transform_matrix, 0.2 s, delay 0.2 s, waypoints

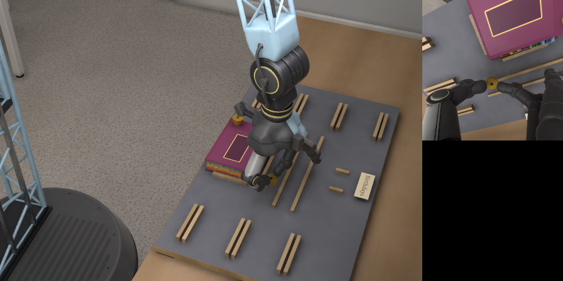R 725 -70 69, 1 0 -100, 49 87 0, 18, tips 0 -23 158, 30 111 168, 0 18 160, -30 111 168. Camera 867 -978 1002, -21 71 -67, 96 28 -1
matrix: -0.869 0.494 0.005 0.725 0.494 0.869 -0.004 -0.070 -0.007 -0.001 -1.000 0.069; gripper: 0.018; thumb: 0.000 -0.023 0.158; index: 0.030 0.111 0.168; middle: 0.000 0.018 0.160; ring: -0.030 0.111 0.168

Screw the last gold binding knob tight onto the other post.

matrix: -0.979 0.205 0.000 0.704 0.205 0.979 -0.001 -0.004 0.000 -0.001 -1.000 0.085; gripper: 0.004; thumb: 0.000 -0.021 0.157; middle: 0.000 0.016 0.159
